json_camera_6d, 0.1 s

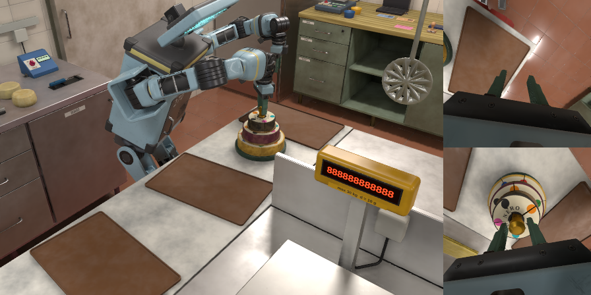R 166 -158 1751, 1 84 54, -24 -52 82, 41. L 266 -383 2054, 1 84 54, 36 -51 78, 44. Base. Camera 1003, -1 -84 -54
{"right": {"position": [0.166, -0.158, 1.751], "rotation": [-0.971, 0.137, -0.196, -0.239, -0.523, 0.818], "gripper": 0.041}, "left": {"position": [0.266, -0.383, 2.054], "rotation": [-0.935, -0.185, 0.304, 0.356, -0.508, 0.785], "gripper": 0.044}, "base": [0.000, 0.000, 0.000]}

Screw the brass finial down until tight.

{"right": {"position": [0.166, -0.158, 1.751], "rotation": [-0.727, 0.377, -0.574, -0.686, -0.388, 0.615], "gripper": 0.041}, "left": {"position": [0.266, -0.383, 2.054], "rotation": [-0.935, -0.185, 0.304, 0.356, -0.508, 0.784], "gripper": 0.044}, "base": [0.000, 0.000, 0.000]}
